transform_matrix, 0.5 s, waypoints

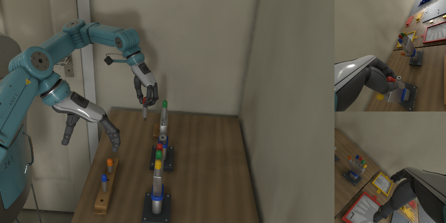R 436 -174 1210, 0 0 -100, 100 0 0, 96, tips 15 -12 123, 21 106 124, 4 106 125. L 525 245 1081, 0 0 -100, -80 61 0, 10, tips 16 -33 124, 24 -56 125, 7 -59 126. Camera 627 -861 1735, -2 85 -53, 100 5 4
right matrix: 0.000 1.000 0.001 0.436 1.000 0.000 0.000 -0.174 0.000 0.001 -1.000 1.210; gripper: 0.096; thumb: 0.015 -0.012 0.123; index: 0.021 0.106 0.124; middle: 0.004 0.106 0.125
left matrix: -0.606 -0.795 -0.003 0.525 -0.795 0.606 -0.005 0.245 0.005 -0.001 -1.000 1.081; gripper: 0.010; thumb: 0.016 -0.033 0.124; index: 0.024 -0.056 0.125; middle: 0.007 -0.059 0.126

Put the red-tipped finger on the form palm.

right matrix: -0.002 1.000 0.000 0.437 1.000 0.002 0.000 -0.174 0.000 0.000 -1.000 1.210
left matrix: -0.330 -0.944 0.002 0.591 -0.944 0.330 0.000 0.262 -0.001 -0.002 -1.000 1.099; gripper: 0.000; thumb: 0.017 -0.046 0.120; index: 0.022 -0.050 0.123; middle: 0.006 -0.051 0.122
